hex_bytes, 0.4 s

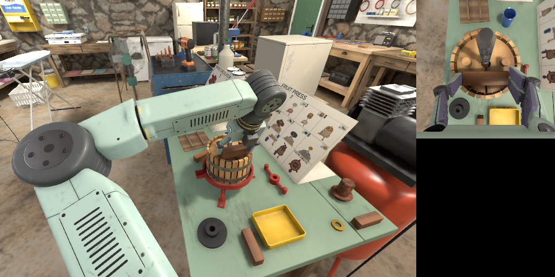R 84 361 459, -12 90 41, 96 0 28, 89. Base. Camera 563, 0 58 82, 100 0 0

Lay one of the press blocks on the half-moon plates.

7FC7FF80480080080023F800800800
